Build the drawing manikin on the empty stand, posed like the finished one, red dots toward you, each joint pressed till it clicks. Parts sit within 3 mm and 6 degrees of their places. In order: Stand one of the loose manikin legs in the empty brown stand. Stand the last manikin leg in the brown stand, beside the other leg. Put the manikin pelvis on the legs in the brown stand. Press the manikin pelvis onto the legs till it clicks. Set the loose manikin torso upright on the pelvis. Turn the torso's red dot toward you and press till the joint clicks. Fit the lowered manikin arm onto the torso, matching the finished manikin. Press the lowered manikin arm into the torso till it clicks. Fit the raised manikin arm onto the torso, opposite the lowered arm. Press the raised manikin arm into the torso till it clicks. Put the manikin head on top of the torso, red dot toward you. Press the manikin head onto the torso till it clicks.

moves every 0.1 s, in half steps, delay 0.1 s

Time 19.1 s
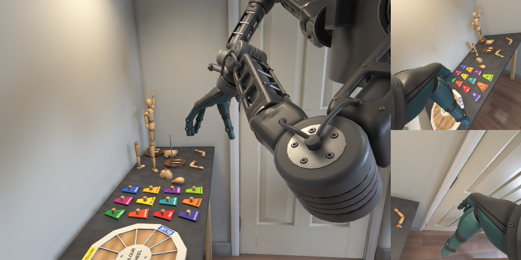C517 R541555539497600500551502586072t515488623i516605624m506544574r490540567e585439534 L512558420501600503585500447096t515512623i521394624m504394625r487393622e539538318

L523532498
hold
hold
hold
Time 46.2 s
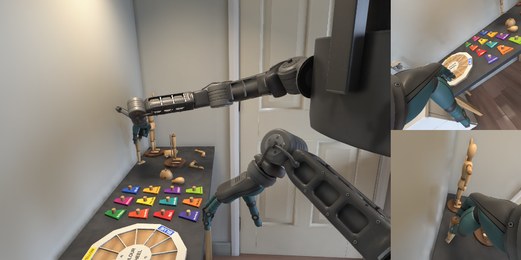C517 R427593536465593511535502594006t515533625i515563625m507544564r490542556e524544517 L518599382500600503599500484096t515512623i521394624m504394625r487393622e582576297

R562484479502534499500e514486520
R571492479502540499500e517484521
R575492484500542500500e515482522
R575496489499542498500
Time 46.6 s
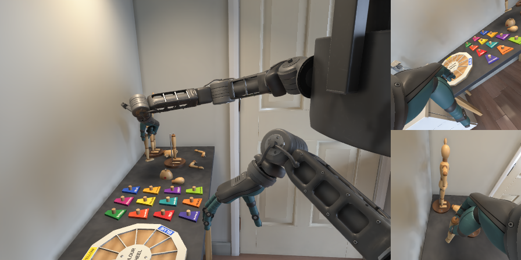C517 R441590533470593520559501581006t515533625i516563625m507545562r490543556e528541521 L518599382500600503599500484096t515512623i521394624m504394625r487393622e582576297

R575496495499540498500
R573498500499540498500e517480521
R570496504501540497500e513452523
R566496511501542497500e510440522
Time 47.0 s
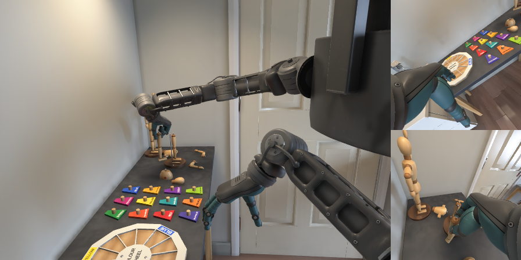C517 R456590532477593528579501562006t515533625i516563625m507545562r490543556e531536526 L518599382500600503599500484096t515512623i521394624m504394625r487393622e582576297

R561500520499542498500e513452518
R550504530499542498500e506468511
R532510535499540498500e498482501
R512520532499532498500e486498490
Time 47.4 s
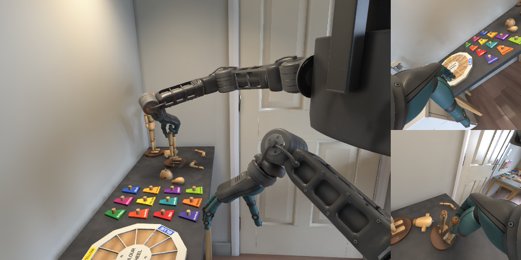C517 R467591538487594533593500536006t515533625i516563625m507545562r490543556e533529528 L518599382500600503599500484096t515512623i521394624m504394625r487393622e582576297

R500528523499520498500
R495522510
R499510503500502500500
Rt502512496r500501500
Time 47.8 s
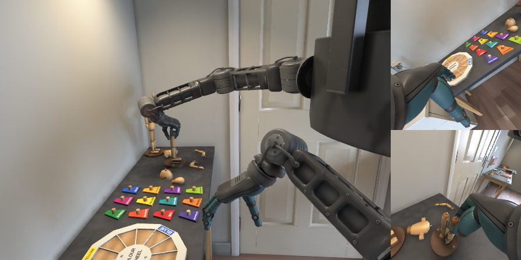C517 R467595541491594533596499527006t515533625i516563625m507545562r490543556e531530527 L518599382500600503599500484096t515512623i521394624m504394625r487393622e582576297

hold
R500500500
R500506500
R500510500
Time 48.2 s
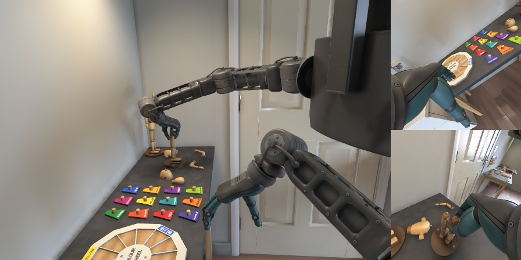C517 R467595541491594533596499527006t515533624i516563625m507545562r490543556e531530527 L518599382500600503599500484096t515512623i521394624m504394625r487393622e582576297

R500512500
R500510500
R500510500
R499510498
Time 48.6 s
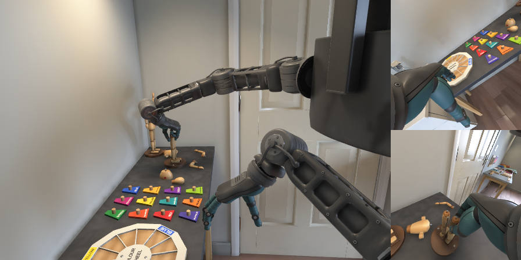C517 R467597541491594534596499527006t516533624i516563625m507545562r490543556e530531526 L518599382500600503599500484096t515512623i521394624m504394625r487393622e582576297

hold
R502508499500498500500
R502508499
hold
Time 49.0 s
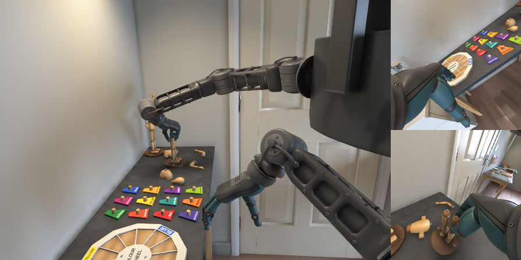C517 R467598541491594534596499528006t516533624i516564626m507545562r490543556e530531526 L517599382500600503599500484096t515512623i521394624m504394625r487393622e582576297

hold
R500502500
R500498500
R500496500
R500492500501498497500t500510497
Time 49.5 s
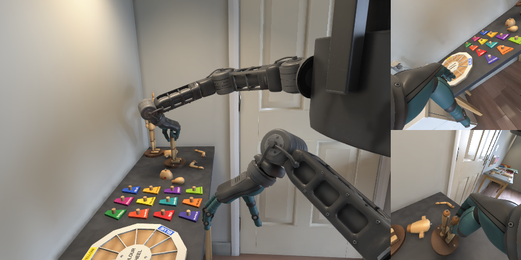C517 R467597541491594534596499528006t516533624i516564626m507545562r490543556e530531526 L518599382500600503599500484096t515512623i521394624m504394625r487393622e582576297

hold
hold
hold
R502502499
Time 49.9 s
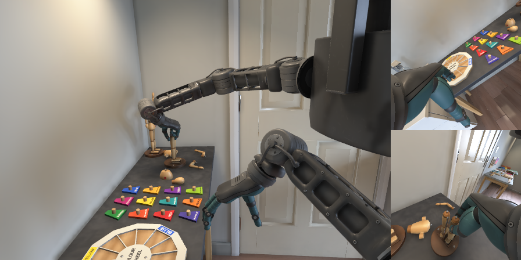C517 R467596541492594534596498529006t516533624i516564626m507545562r490543556e530530526 L518599382500600503599500484096t515512623i521394624m504394625r487393622e582576297

R501506497499500498500
R502510499
R500512500
R500508500
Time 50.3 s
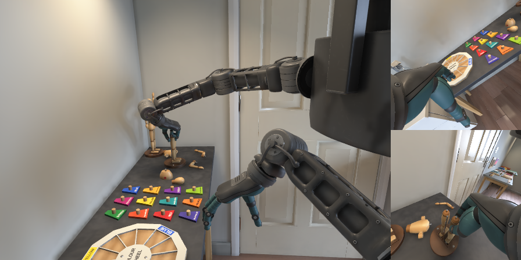C517 R467598541492594534596498529006t516533624i516563625m507545562r490543556e530531526 L517599382500600503599501484096t515512623i521394624m504394625r487393622e582576297

hold
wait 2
R502502499
R502498499
R503494501501500502500
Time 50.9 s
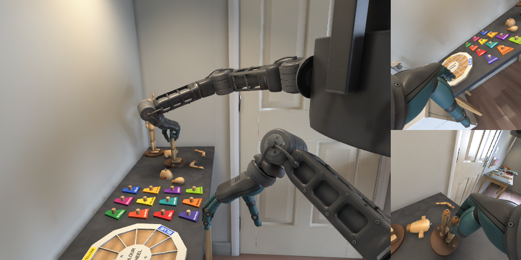C517 R467598540492594534596497529006t516533624i516563625m507545562r490543556e530531526 L517599382500600503599500484096t515512623i521394624m504394625r487393622e582576297

R504492500502500506500
hold
hold
hold
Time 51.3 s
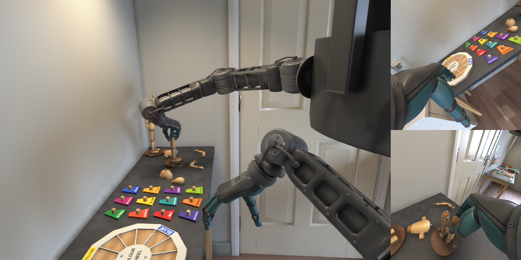C517 R467597540490593535596500529006t515533624i516563625m507545562r490543556e531530527 L518599382500600503599500484096t515512623i521394624m504394625r487393622e582576297

R498502501499502498500
R496504501499502496500
R496508500
R497510499
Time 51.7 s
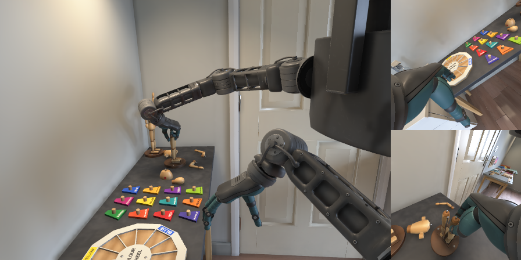C517 R466597540492594534596498528006t515533624i516563625m507545562r490543556e530531526 L518599382500600503599500484096t515512623i521394624m504394625r487393622e582576297

R502508499
R502508499
hold
hold
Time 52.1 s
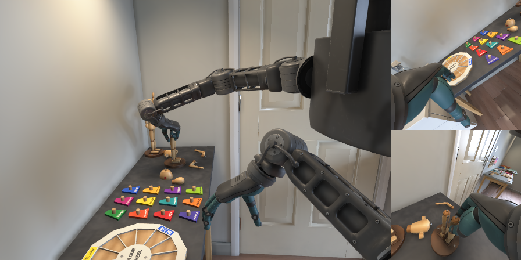C517 R466598540492594534596498528006t516533624i516563625m507545562r490543556e530531526 L518599382500600503599500484096t515512623i521394624m504394625r487393622e582576297

R500496500
R500488500500502500500
R500490500
hold
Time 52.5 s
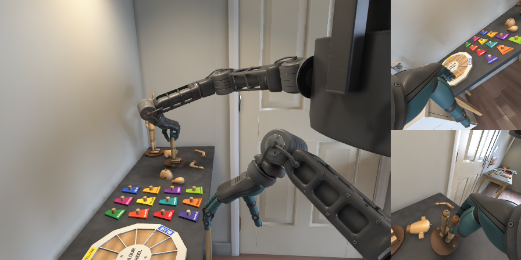C517 R467597540492594534596498527006t515533624i516563625m507545562r490543556e530531526 L518599382500600503599500484096t515512623i521394624m504394625r487393622e582576297

hold
R500502500499498498500
R503506501497496499500
R503508501
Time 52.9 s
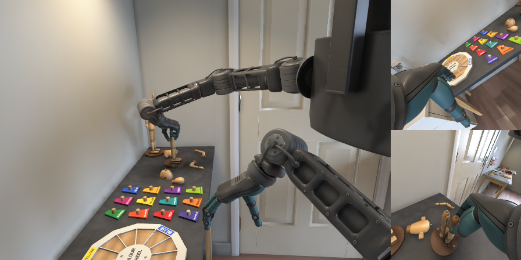C517 R467597540492594533596498529006t515533624i516563625m507545562r490543556e530531526 L518599382500600503599500484096t515512623i521394624m504394625r487393622e582576297

R501508502
R500510500
R499510498
R502510499
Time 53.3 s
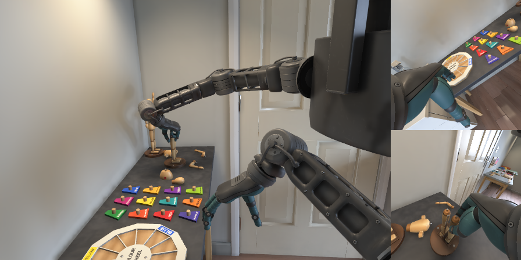C517 R466598541492594533596498529007t516532624i516563625m507545562r490543556e530531526 L517599382500600503599501484096t515512623i521394624m504394625r487393622e582576297

hold
hold
hold
R502500499
R502496499
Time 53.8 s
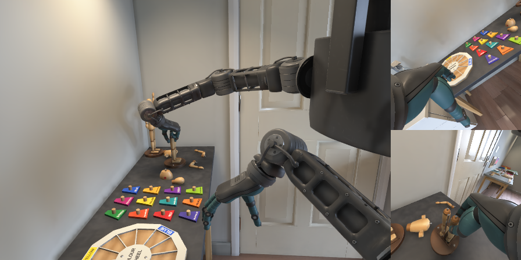C517 R466599541492594533596498529007t516532624i516563625m507545562r490543556e530531526 L517599382500600503599500484096t515512623i521394624m504394625r487393622e582576297

R502494499499500503500
R503492501500500506500
Ri502488496
hold
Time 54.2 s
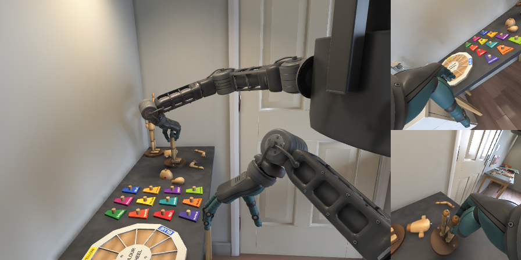C517 R467597541489594533596500529007t515532624i516563625m507545562r490543556e531531527 L518599382500600503599500484096t515512623i521394624m504394625r487393622e582576297

hold
R499502498
R499506498500502500500
R499510498
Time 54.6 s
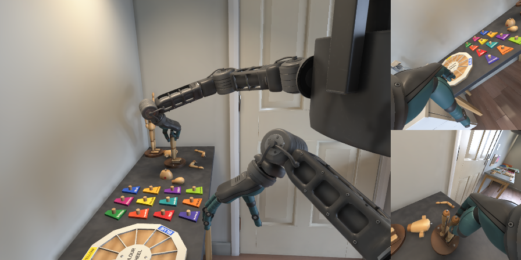C517 R467598540490594533596500529007t515532624i516563625m507545562r490543556e531531527 L518599382500600503599500484096t515512623i521394624m504394625r487393622e582576297

R499510498
R500508500
hold
hold
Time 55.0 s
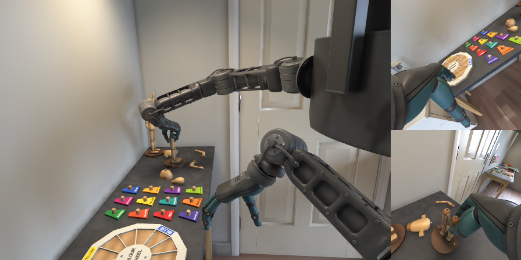C517 R466599540489594533596501528007t516532624i516562625m507545562r490543556e531531526 L517599382500600503599501484096t515512623i521394624m504394625r487393622e582576297

hold
R502502499
R502496499500500500500
R503494501499500503500
R503492503498502505500
R503494503500502504500
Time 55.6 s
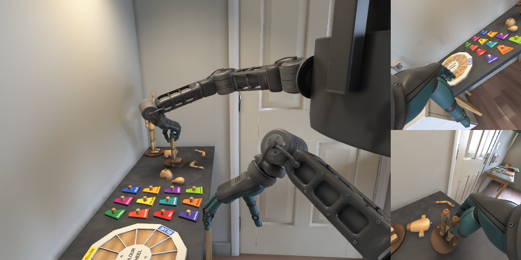C517 R467598540488594533596503528007t515532624i516562625m507545562r490543556e532531527 L518599382500600503599500484096t515512623i521394624m504394625r487393622e582576297

hold
hold
R502502499498506501500
R503502501496512500500
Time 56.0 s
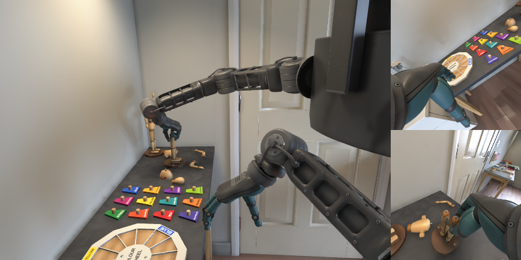C517 R467597540488594533596504526007t515532624i516562625m507545562r490543556e532530528 L518599382500600503599500484096t515512623i521394624m504394625r487393622e582576297

R501502502497510499500
hold
hold
Rt502512497i501489497
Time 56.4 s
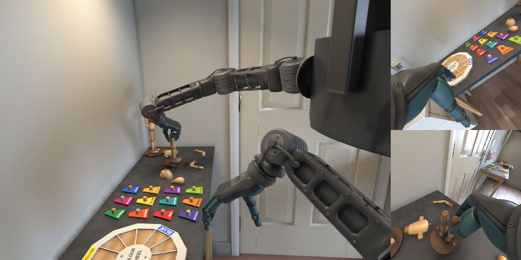C517 R467598541490594532598503522007t515532624i516562625m507545562r490543556e531531527 L518599382500600503599500484096t515512623i521394624m504394625r487393622e582576297

hold
R501502502501498502500
R501504502
R503508501500498500500
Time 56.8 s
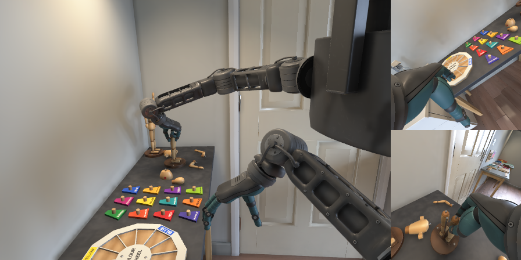C517 R467598541489594532597504523007t516532624i516563625m507545562r490543556e532531528 L518599382500600503599500484096t515512623i521394624m504394625r487393622e582576297

R500510500
R501510497
hold
hold
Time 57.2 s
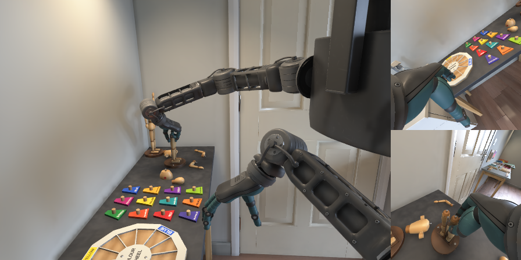C517 R467599541488594532597504523007t517532625i516563625m507545562r490543556e532531527 L517599382500600503599501484096t515512623i521394624m504394625r487393622e582576297

R502508499500500500500
R502506499
R502502499t499512497
R502498499
R502494499502498499500
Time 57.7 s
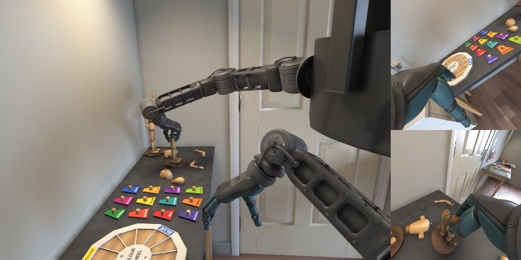C517 R467599541488594533597504523007t517532625i516563625m507545562r490543556e532531528 L517599382500600503599500484096t515512623i521394624m504394625r487393622e582576297

R502492499503496501500
R502494499503496501500
hold
hold
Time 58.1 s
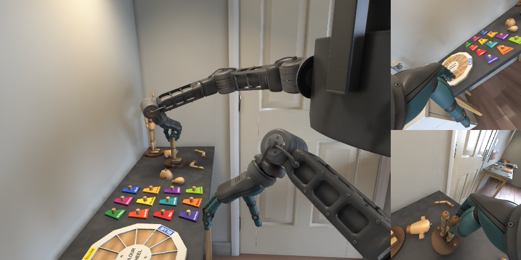C517 R468597541487593534597504525007t516532625i516563625m507545562r490543556e533530528 L518599382500600503599500484096t515512623i521394624m504394625r487393622e582576297

R497502499502498499500
R497504497503494497500
R499510496
R499512498
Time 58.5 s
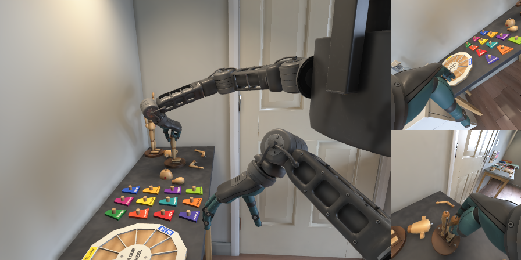C517 R467598541488593535596502528007t516532625i516563625m507545562r490543556e532531528 L518599382500600503599500484096t515512623i521394624m504394625r487393622e582576297

R500508500
hold
hold
R502504499
R500502500
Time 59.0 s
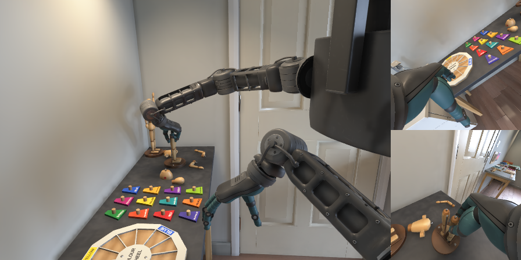C517 R467599540488593535596502528007t516532625i516563625m507545562r490543556e532531527 L517599382500600503599500484096t515512623i521394624m504394625r487393622e582576297

R498502501
R498502501
R497502499
hold
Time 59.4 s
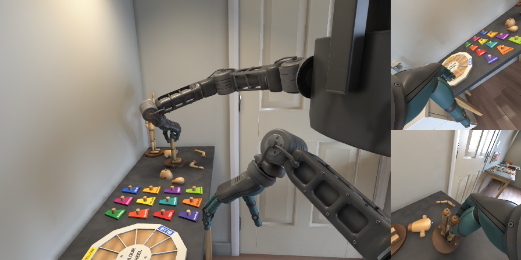C517 R466599541488593535596502528007t516532625i516563625m507545562r490543556e531531527 L518599382500600503599500484096t515512623i521394624m504394625r487393622e582576297

R500504500
hold
R502504499
R504506499
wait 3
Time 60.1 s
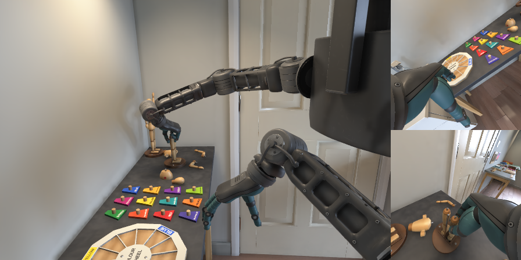C517 R466599540488593535596502528007t516531625i516562625m507545562r490543556e531531527 L517599382500600503599500484096t515512623i521394624m504394625r487393622e582576297

R502502499
R502500499
R500498500499500498500
R496498501500500496500
hold
R497500499
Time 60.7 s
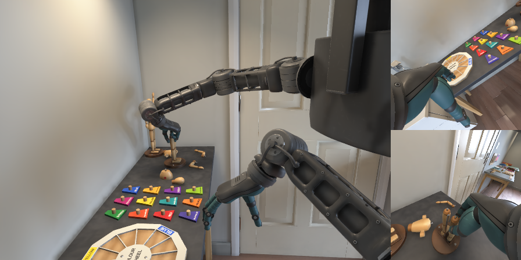C517 R466599541490593535596500528007t516532625i516563625m507545562r490543556e530532526 L518599382500600503599500484096t515512623i521394624m504394625r487393622e582576297

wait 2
R498500501
R496500501
hold
R498502501
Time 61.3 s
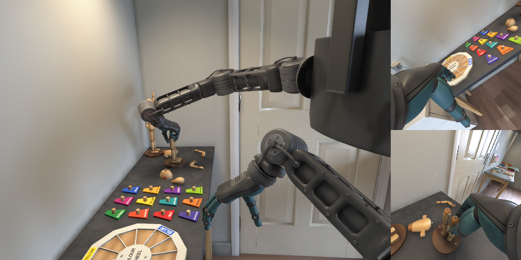C517 R466599541490593535596500528007t516532625i516563625m507545562r490543556e530532526 L518599382500600503599500484096t515512623i521394624m504394625r487393622e582576297

R502504499499500503500
R504504500500500504500
R508504499500500506500
R510504498500500506500
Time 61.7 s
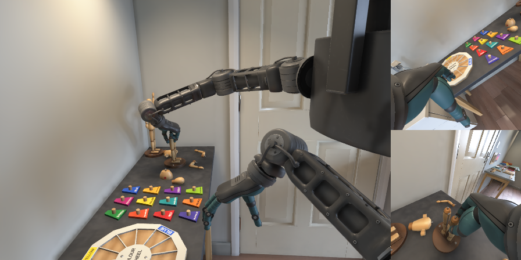C517 R466599541488593535596502528007t516532625i516563625m507545562r490543556e531531527 L518599382500600503599500484096t515512623i521394624m504394625r487393622e582576297

hold
R504502500501500502500
hold
R500502500
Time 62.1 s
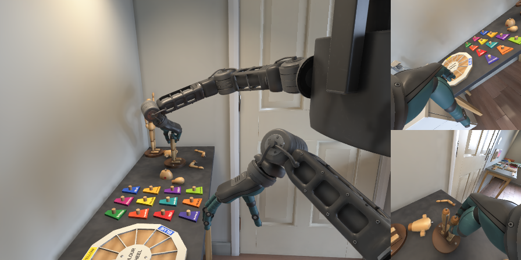C517 R467600540485592535596505528007t516532625i516563625m507545562r490543556e533531528 L517599382500600503599500484096t515512623i521394624m504394625r487393622e582576297

Rt500509497i501491497
Rt500503499i500497499
Rt500499500i500501500
Rt500497500i500503500
Rt500495500i500505500
Rt500492500i500507500m500499505r500498504
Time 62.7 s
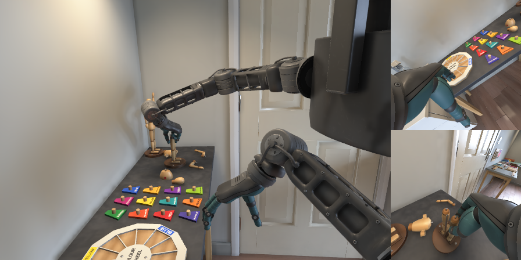C517 R467600540485592535596505528011t515529625i515565625m507545562r490543556e533531528 L518599382500600503599500484096t515512623i521394624m504394625r487393622e582576297

Rt500494500i500504500m500498507r500497506
Rt500497500m499499509r500497507
Rm499500506r500499506
Rt500501500m499500505r500500504
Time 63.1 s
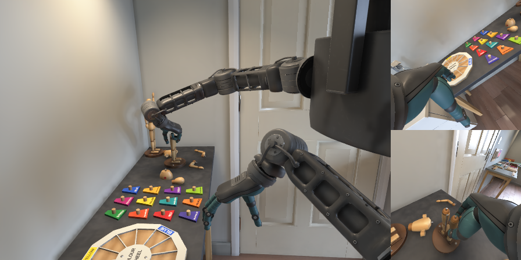C517 R467600540485592535596505528018t515523625i515570625m506543570r490540562e533531528 L518599382500600503599500484096t515512623i521394624m504394625r487393622e582576297

Rm500500502
Rm500500502r500500501
Rr500500501
R501496497t500494500i500506500
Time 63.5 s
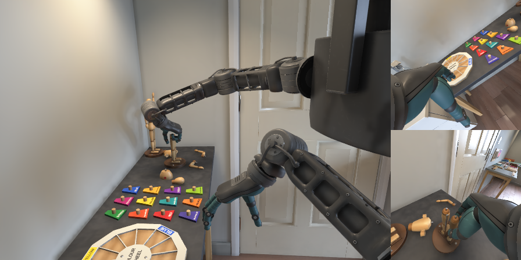C517 R467600540485592535596505528018t515524625i516570625m506543574r490540565e533531528 L518599382500600503599500484096t515512623i521394624m504394625r487393622e582576297

R503478492t500487500i500512500
R504460483500498500500
R502466478496488495500
R499482475492476490500
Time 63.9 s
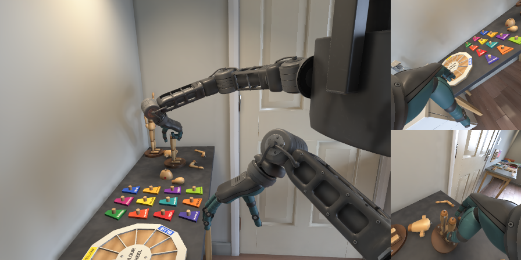C517 R468595538485593535596505529034t515513625i516581625m506543574r490540566e534530529 L518599382500600503599500484096t515512623i521394624m504394625r487393622e582576297

R494500472491468486500
R491510469491466486500
R488518468491466486500
R488520468491466486500
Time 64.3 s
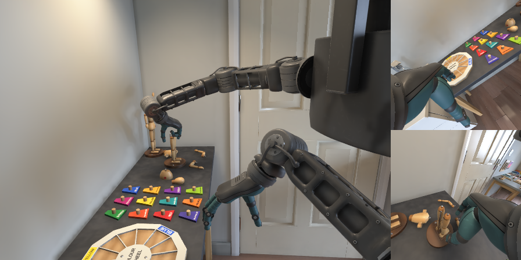C517 R466595532486596525587499550036t515511625i516582625m506543574r490540566e533530528 L518599382500600503599500484096t515512623i521394624m504394625r487393622e582576297

R488522468488466485500
R488522468488466485500
R486524469491466486500
R487524471491466486500
